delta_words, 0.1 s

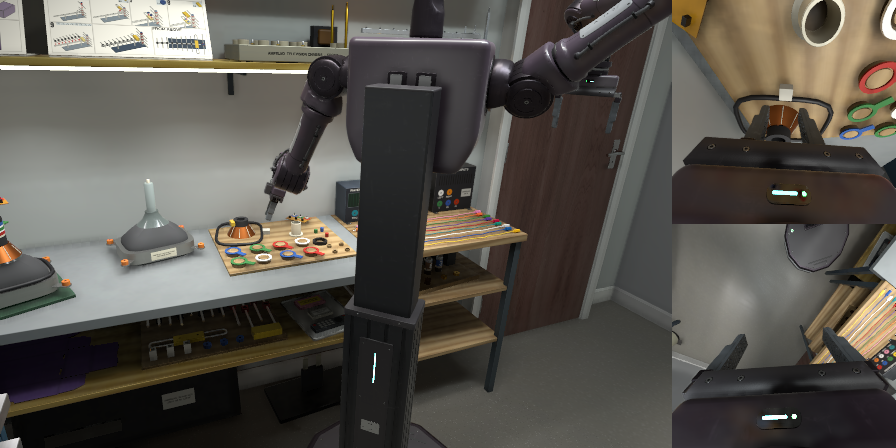R 617 155 1144, 0 100 0, -84 0 55, 110. L -231 577 1583, -34 94 -6, 16 0 -99, 41. Base. Camera 661, 1 36 93, 100 -3 0

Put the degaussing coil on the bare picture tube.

R right 0 L left 5 down 22 ccw 1 B500500500
